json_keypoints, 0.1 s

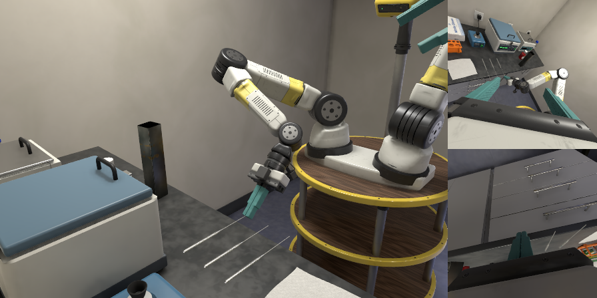R 585 -85 5, 72 0 -70, 0 100 0, 0. L 368 207 495, 42 -72 -55, -62 -67 41, 110. Camera 1225 508 556, -63 -68 -37, -72 69 -3
{"right": {"points": [498.8, -85.0, 89.0, 584.6, -95.5, 5.1, 584.6, -75.0, 5.1]}, "left": {"points": [318.5, 294.0, 561.7, 328.1, 163.8, 522.1, 408.6, 250.9, 468.8]}}

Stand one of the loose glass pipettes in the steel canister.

{"right": {"points": [498.8, -84.9, 94.0, 584.6, -95.2, 10.1, 584.7, -75.1, 10.2]}, "left": {"points": [318.4, 294.3, 561.6, 328.1, 164.0, 522.0, 408.7, 251.1, 468.8]}}
